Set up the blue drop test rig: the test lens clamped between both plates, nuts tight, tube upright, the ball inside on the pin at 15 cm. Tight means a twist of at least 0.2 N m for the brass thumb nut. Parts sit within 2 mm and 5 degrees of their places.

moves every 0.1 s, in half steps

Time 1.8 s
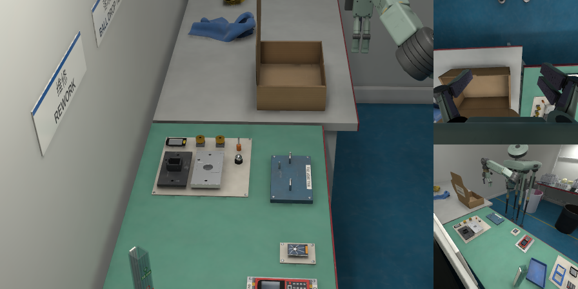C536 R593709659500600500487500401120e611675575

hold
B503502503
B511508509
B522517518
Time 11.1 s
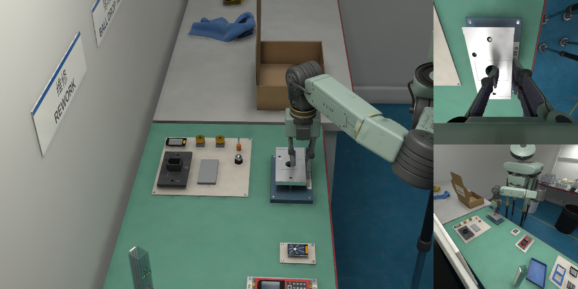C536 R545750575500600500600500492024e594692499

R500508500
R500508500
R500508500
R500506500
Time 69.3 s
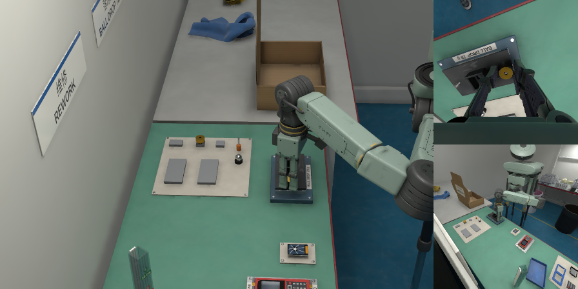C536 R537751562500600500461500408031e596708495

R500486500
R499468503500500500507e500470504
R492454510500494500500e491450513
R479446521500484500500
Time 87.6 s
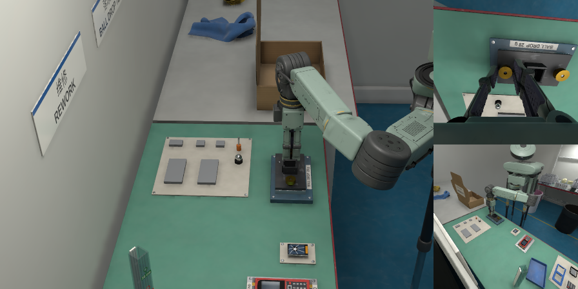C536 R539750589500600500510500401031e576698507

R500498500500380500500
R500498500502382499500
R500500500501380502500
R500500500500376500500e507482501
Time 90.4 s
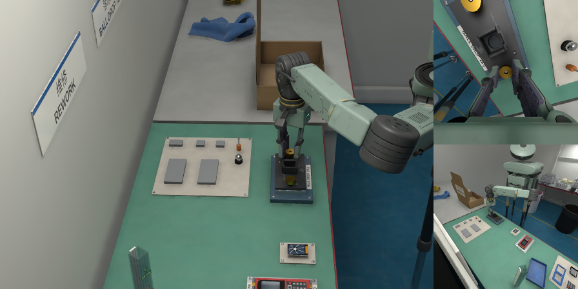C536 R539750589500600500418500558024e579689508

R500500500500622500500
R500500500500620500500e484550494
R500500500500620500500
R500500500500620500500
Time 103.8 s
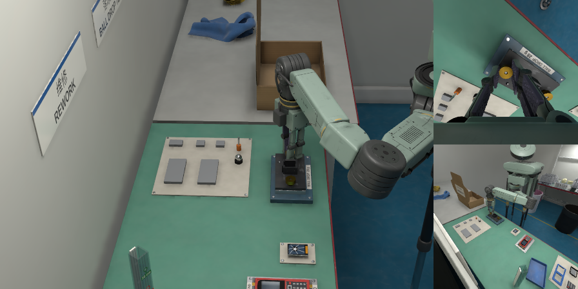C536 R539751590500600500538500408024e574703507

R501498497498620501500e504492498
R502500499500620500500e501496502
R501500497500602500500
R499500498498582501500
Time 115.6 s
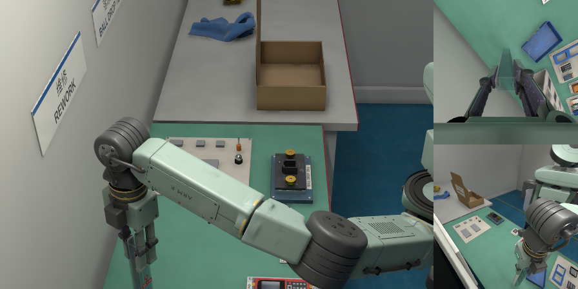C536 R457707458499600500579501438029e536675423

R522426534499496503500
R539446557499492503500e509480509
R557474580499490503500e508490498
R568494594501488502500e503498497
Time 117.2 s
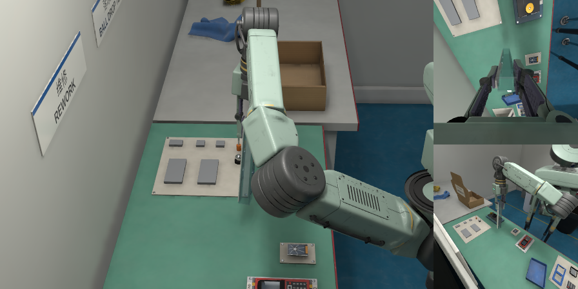C536 R513697539491599495595507470029e524667455

R571500602501486502500e483498601
R571500602501486502500e489502604
R572500603501486502500e502494609
R571500602499488503500e515486608
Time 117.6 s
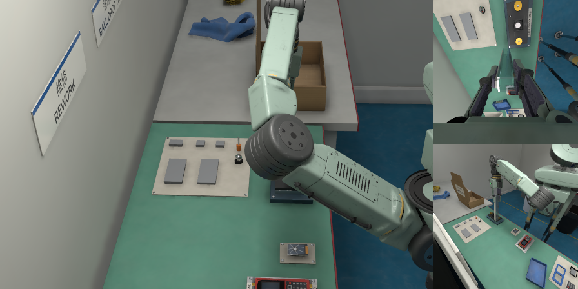C536 R529698561491599493598508480029e522666478

R569500598499488503500e521492607
R564500591501488502500e523500602
R555502580501490502500e523504588
R542506562501492502500e521504570
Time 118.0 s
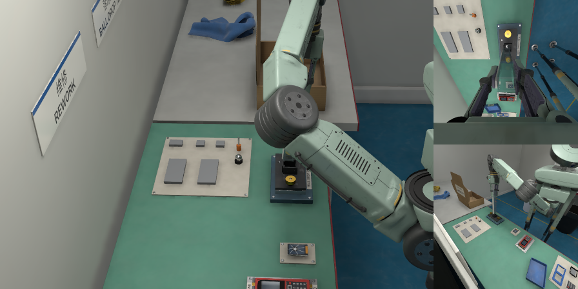C536 R542698580490599491599509488029e527666500

R525512535499494503500
R509516516
R503512505
hold
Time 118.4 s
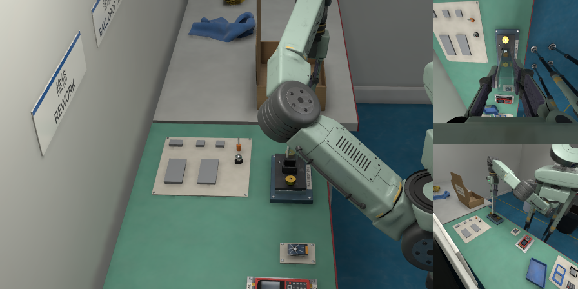C536 R544701583489599490599510490029e528667506

hold
hold
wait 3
R491500484
R483502473
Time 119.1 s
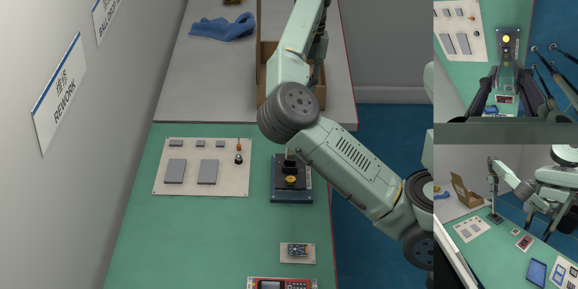C536 R543701581489599490599510490029e528666505

R487502477
hold
hold
hold
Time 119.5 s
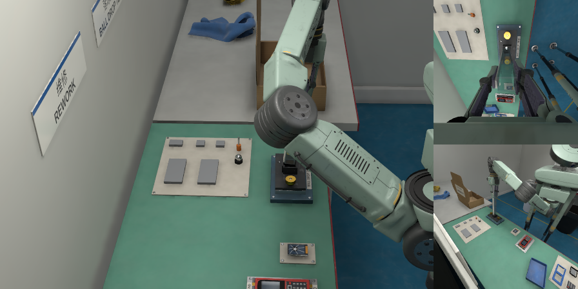C536 R542701579489599490599510490029e527667502

hold
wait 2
R500502500501500502500
R500504500
R500506500
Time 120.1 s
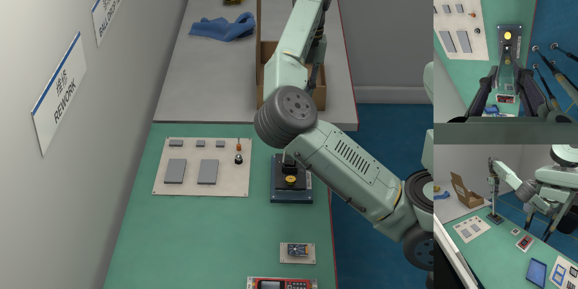C536 R542701579488599491599511490029e526667502

R500506500
R501506502
R503502503
R504500505
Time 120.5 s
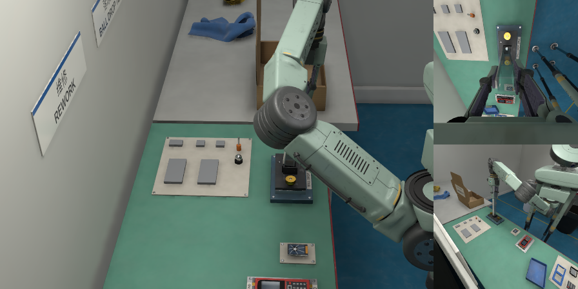C536 R543702580488599491599511490029e526667502

R504500505
R503502503
R503504501
R500506500502502499500
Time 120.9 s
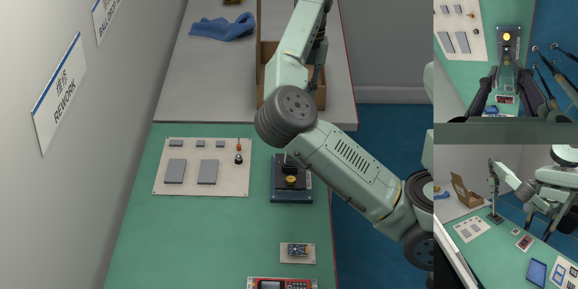C536 R543703580488599490599511490029e527667503

R495506498505502496500
R491504495506500495500
R500500500500500500500
R504502505498500501500
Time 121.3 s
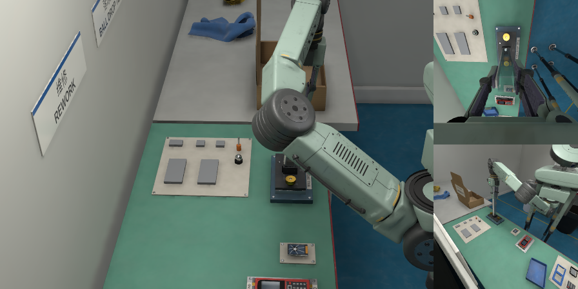C536 R543703580489599492599510489029e525668501

hold
hold
hold
hold
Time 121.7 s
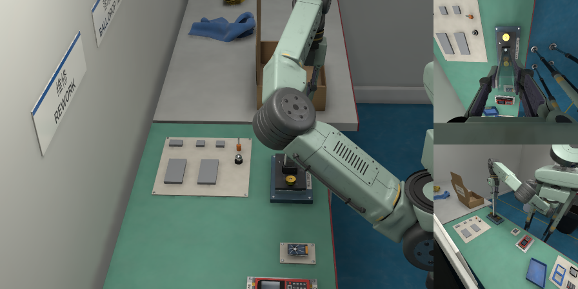C536 R543703580489599491599510490029e526668502

R500496500504500498500
R500492500
R500492500
hold
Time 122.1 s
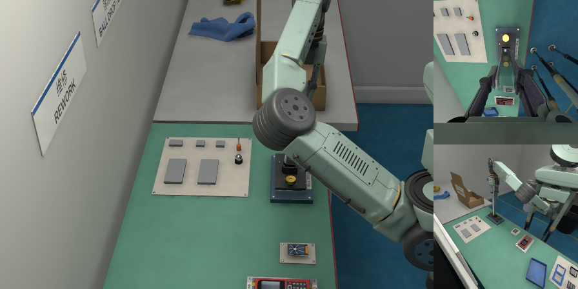C536 R543702580490599493599509490029e526667501

hold
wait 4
R499498498498500501500
R497494497
R497496497
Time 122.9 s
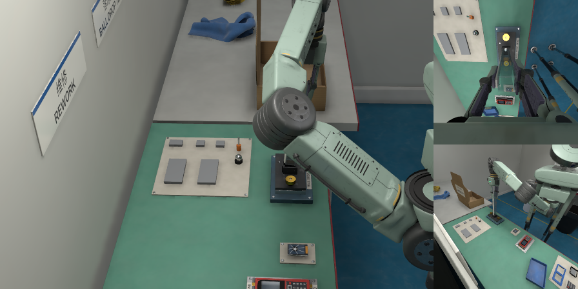C536 R543702580490599492599509490029e526667501

R498500496501500502500
R500504500
R503502503
R506502504
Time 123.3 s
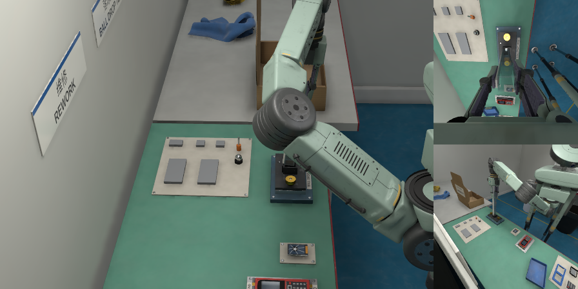C536 R543702580489599492599510490029e526667501

R506500504
R503502503
R501504502
R497506499501500497500
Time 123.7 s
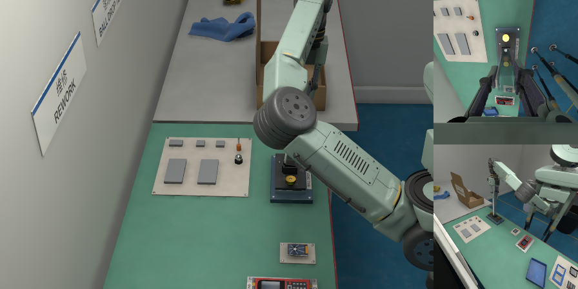C536 R543703580489599492599510490029e526667502

R496504495503500497500
R493504494505500496500
R493504494505500496500
R500500500500500500500
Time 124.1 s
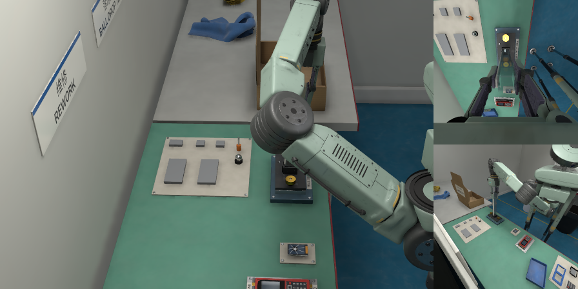C536 R542703579491599495599508490029e524668499

R502502504500500500500
R502502504
hold
hold
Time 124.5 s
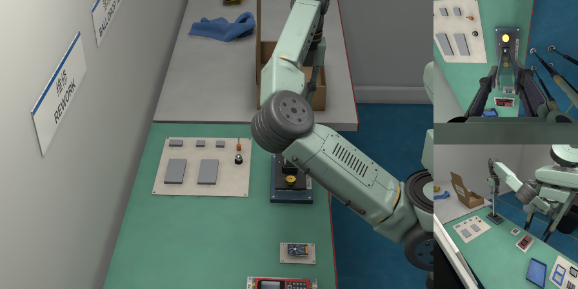C536 R543703580491599494599508490029e525668500

hold
R501498502503500497500
R501494502
R500494500503500497500
hold
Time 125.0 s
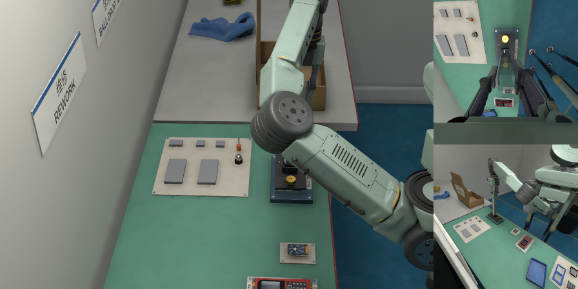C536 R543702580492600495599507490029e525668499

R500498500
hold
hold
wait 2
R500498500
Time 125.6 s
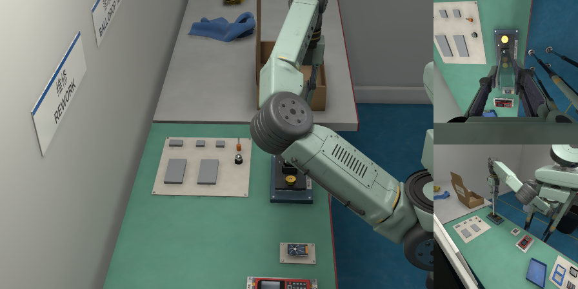C536 R543702580493600496599507490029e524668499

R501494497500500504500
hold
R500500500
R499504503
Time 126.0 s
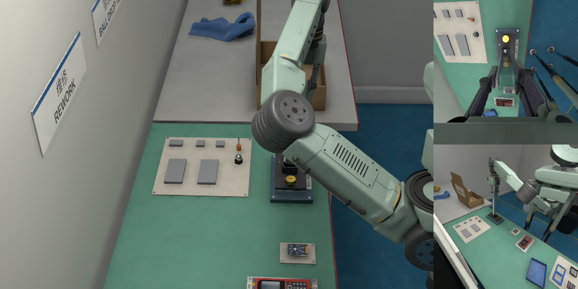C536 R543701580491599496599509490029e525667499

R502504504
R505502502
R505500502
R503500503
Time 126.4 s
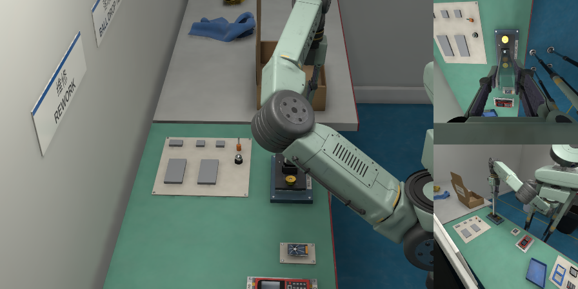C536 R543702580491600496599509490029e525668500

R502504504
R500506500
R500500500
R500502500
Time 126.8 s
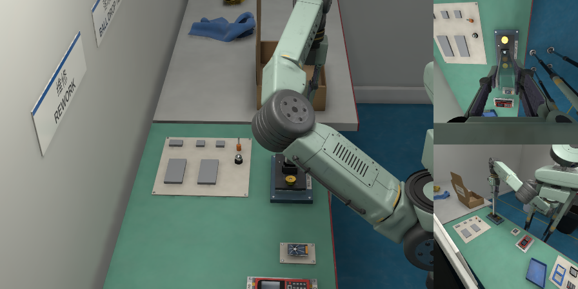C536 R544702580491599496599509490029e525668500

hold
hold
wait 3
R501500502
R501496502
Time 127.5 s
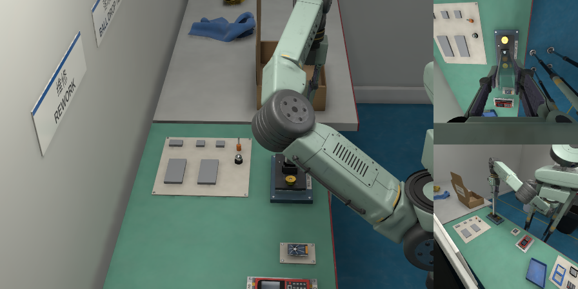C536 R544702581491599496599509490029e525668500

R500494500
hold
hold
hold
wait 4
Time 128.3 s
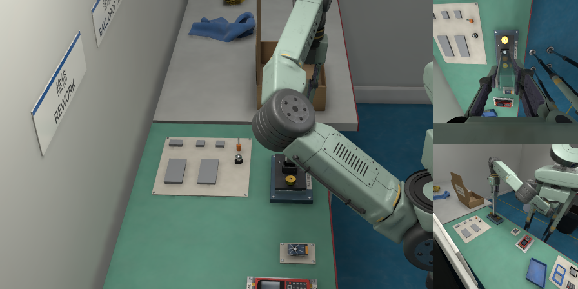C536 R544702581491600496599508490029e525667500

R497498497498500501500
R494498496
R494498496498500501500
R494500496
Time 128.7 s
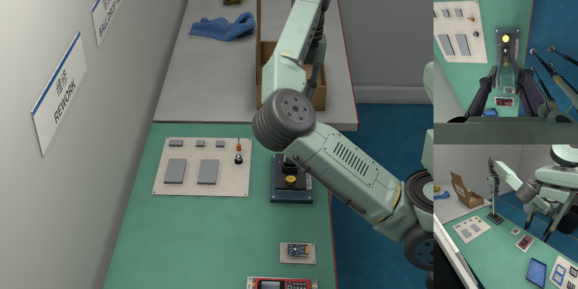C536 R543701580491599494599509490029e525667500

R497504497498500501500
R500504500
R503502503
R504500505
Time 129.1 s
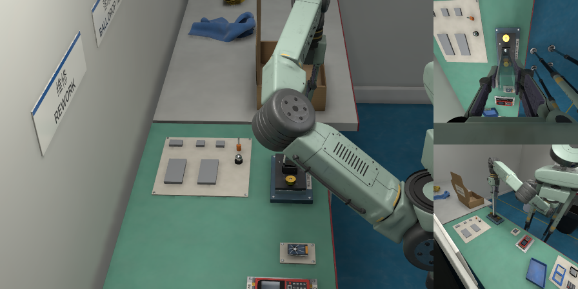C536 R543702580490599494599509490029e525667500

R504500505
R503502503
R503504501
R499506498501500497500
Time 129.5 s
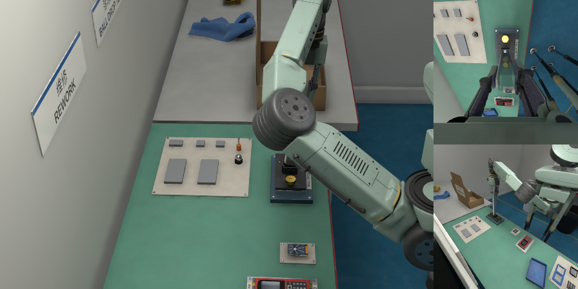C536 R543703581490599494599509490029e526667501

R494506496503500497500
R493506494504500494500
R493504494504500494500
R501500502500500500500
